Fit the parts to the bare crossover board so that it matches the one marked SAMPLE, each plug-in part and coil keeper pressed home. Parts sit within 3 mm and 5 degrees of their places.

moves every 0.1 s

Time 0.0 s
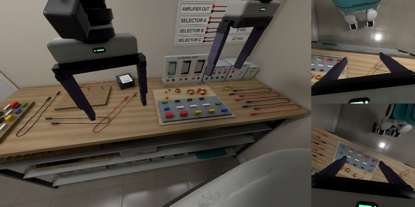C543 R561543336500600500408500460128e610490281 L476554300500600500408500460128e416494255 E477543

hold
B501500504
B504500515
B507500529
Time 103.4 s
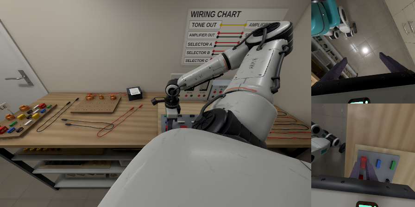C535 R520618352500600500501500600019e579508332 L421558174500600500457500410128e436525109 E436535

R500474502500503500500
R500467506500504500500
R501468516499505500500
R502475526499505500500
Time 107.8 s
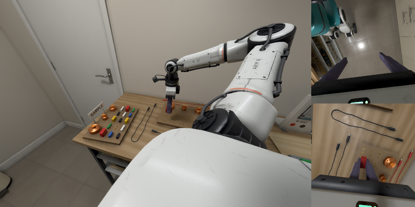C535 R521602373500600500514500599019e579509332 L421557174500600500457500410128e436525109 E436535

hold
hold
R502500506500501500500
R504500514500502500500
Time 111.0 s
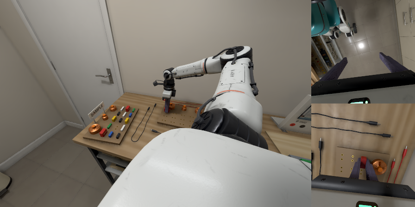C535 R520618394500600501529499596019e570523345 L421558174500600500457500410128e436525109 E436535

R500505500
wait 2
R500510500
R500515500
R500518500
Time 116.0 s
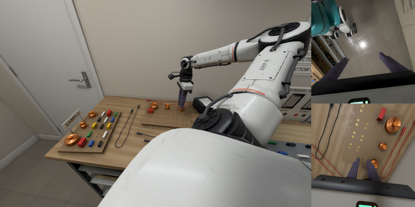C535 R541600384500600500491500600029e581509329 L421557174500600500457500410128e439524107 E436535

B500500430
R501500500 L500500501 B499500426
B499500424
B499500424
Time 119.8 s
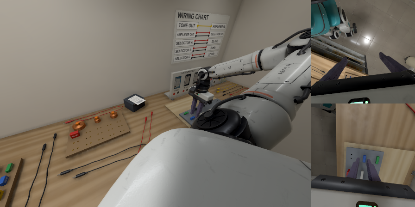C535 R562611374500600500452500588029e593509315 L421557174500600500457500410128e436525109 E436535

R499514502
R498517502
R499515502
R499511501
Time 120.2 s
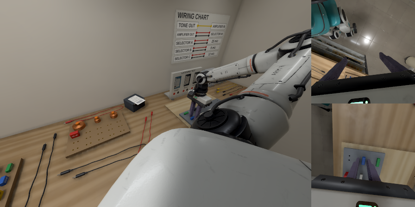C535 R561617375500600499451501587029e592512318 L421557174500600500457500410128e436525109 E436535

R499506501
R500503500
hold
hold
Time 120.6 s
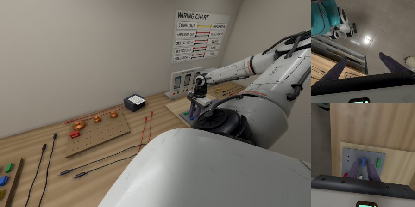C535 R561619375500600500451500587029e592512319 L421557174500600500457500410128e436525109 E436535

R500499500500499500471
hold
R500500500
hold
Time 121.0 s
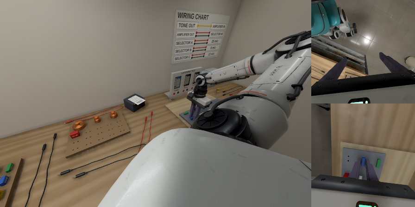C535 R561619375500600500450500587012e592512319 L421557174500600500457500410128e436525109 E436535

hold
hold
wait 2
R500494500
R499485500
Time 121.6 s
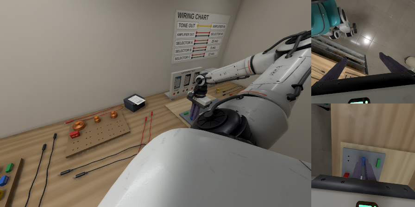C535 R561618375500600500450500587012e592512318 L421557174500600500457500410128e436525109 E436535

R495475499e503495491
R488469497
R473471493
R460477490
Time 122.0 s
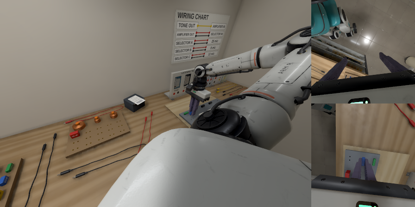C535 R555606374500600500450500587012e592508316 L421557174500600500457500410128e436525109 E436535

R452487488
R448495487
R448499488500500501500
R448500488
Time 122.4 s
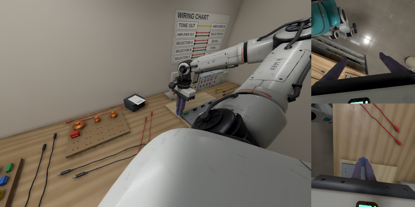C535 R533602368501600500450500587012e586507323 L421557174500600500457500410128e436525109 E436535

R447500487
R447501487
R448501488e479524532
R448500488
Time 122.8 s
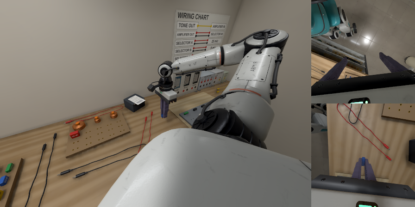C535 R510602362501600500450500587012e577514336 L421557174500600500457500410128e436525109 E436535

R448500488
R449500487
R452500489
R456501490e457575522
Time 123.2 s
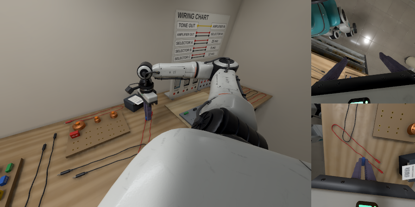C535 R488602357500600500450500587012e562538351 L421557174500600500457500410128e436525109 E436535

R456501490e448565514
R450499488e441545509
R447500486e441525505
R447500486e444509502
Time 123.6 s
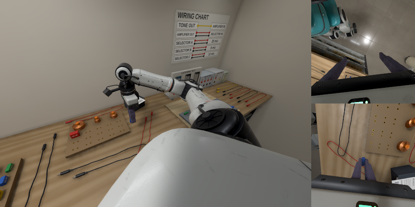C535 R467602351501600500451501587012e538559355 L421557174500600500457500410128e436525109 E436535

R448500487e449499500
R448500487e454489499
R447500487e454485496
R447500487e453485492
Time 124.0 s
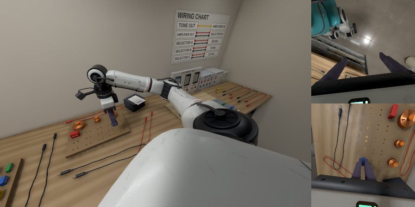C535 R444602346501600500450501587012e515555354 L421557174500600500457500410128e436525109 E436535

R448500487e454488488
R448500487
R448503487
R447506487
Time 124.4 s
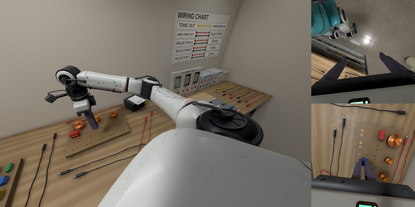C535 R421602340501600500450501587012e493551346 L421557174500600500457500410128e436525109 E436535

R453511489
R464515491
R477518494
R487516497
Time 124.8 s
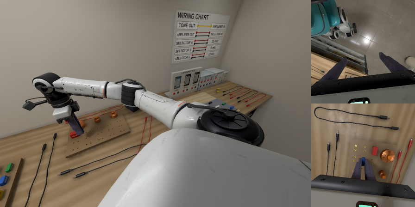C535 R405608336501600500450500587012e479551335 L421557174500600500457500410128e436525109 E436535

R495512499
R499508500
R500504500
hold
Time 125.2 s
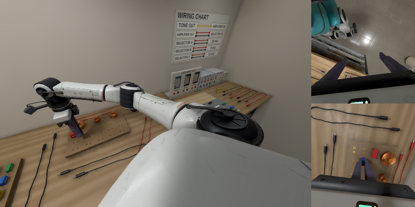C535 R403611335500600500450500587012e478552334 L421557174500600500457500410128e436525109 E436535

hold
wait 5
R489504494
R480508488
R483509489
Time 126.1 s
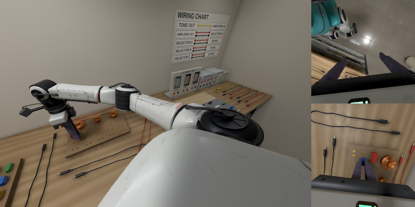C535 R399613333500600499450501587012e473552330 L421557174500600500457500410128e436525109 E436535

R491508494
R496507499
R499506500
R500505499
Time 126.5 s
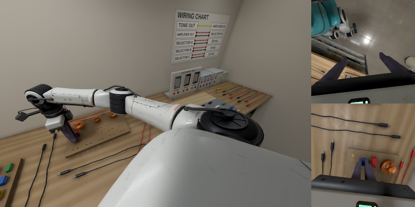C535 R396616331500600500450500587012e471553327 L421557174500600500457500410128e436525109 E436535

R500505500
R500505500
R500506500
R500506500
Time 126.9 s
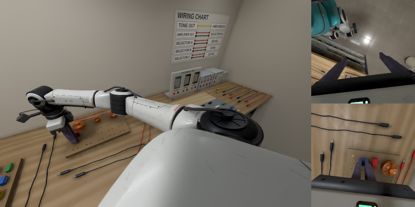C535 R396618331500600500450500587012e471553327 L421557174500600500457500410128e436525109 E436535

hold
hold
R500510500
R500515500
R500518500
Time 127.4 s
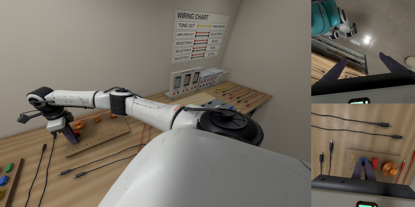C535 R396618331500600500450500587012e471554327 L421557174500600500457500410128e435525109 E436535

R500522500
R500522501
hold
hold
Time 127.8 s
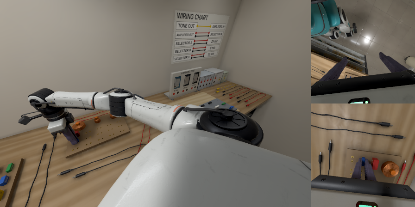C535 R396620332500600500450500587012e470554326 L421557174500600500457500410128e435525110 E436535

R500508500
R500500500
R500498500
hold
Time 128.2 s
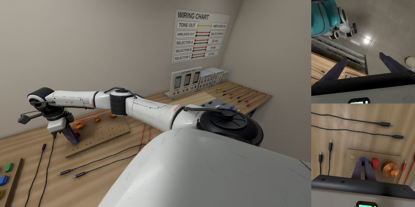C535 R397619331500600500450500587012e472554326 L421557174500600500457500410128e436524109 E436535

hold
hold
R500498500500500500510
hold
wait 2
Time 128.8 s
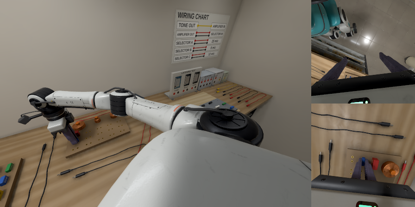C535 R396619331500600500450500587018e471554326 L421557174500600500457500410128e436525109 E436535

hold
hold
hold
hold
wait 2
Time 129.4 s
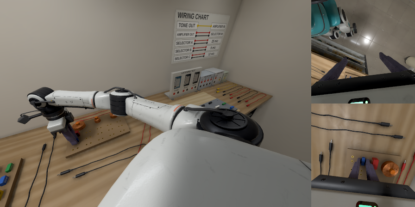C535 R396619331500600500450500587022e471554327 L421557174500600500457500410128e436525109 E436535

R500494500
R501486500
R507476503
R516472506500500500504
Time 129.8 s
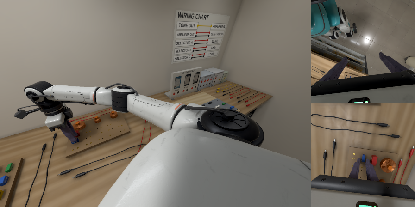C535 R399611332500600500450500587022e473551329 L421557174500600500457500410128e436525109 E436535

R530477512
R542485516
R549493518
R550498518
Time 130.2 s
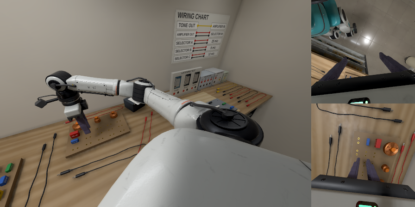C535 R417605339499600500450499587026e488552343 L421557174500600500457500410128e436525109 E436535

R550501519
R550501519
R550501518
R550501518
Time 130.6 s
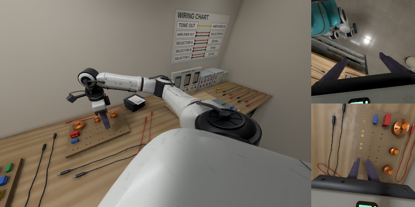C535 R439606347499600500450499587026e510553353 L421557174500600500457500410128e436525109 E436535

R550501519
R550500519
R550500519
R549500518
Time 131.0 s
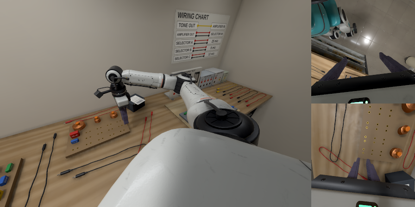C535 R461606356500600500450500587026e532550357 L421557174500600500457500410128e436525109 E436535

R549500518
R549501519
R549500519
R549500518
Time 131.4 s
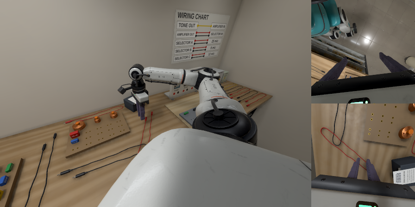C535 R482606364500600500450500587026e554544354 L421557174500600500457500410128e436525109 E436535

R549500518
R549500518
R550500518
R550500519
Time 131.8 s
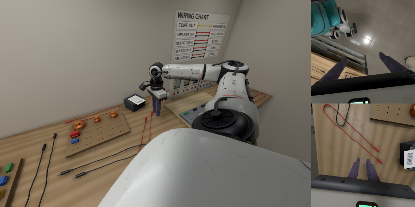C535 R504606372500600500450500587026e572535345 L421557174500600500457500410128e436525109 E436535

R549500519
R549500518
R550500519
R549500519e519493481
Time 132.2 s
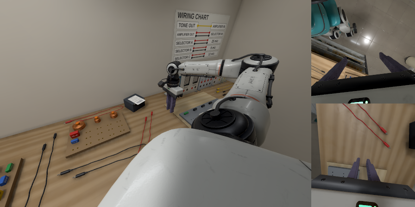C535 R526606381500600500450500587026e584528336 L421557174500600500457500410128e436525109 E436535

R549500518
R549500518
R550500519
R549500519
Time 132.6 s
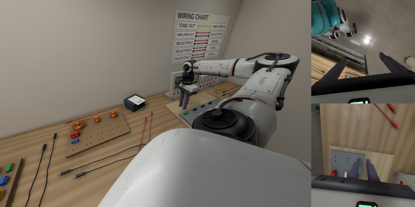C535 R548606389500600500450500587026e590526329 L421558174500600500457500410128e436525109 E436535

R549501519
R548502518
R542504515e503505498
R532507512e501507501
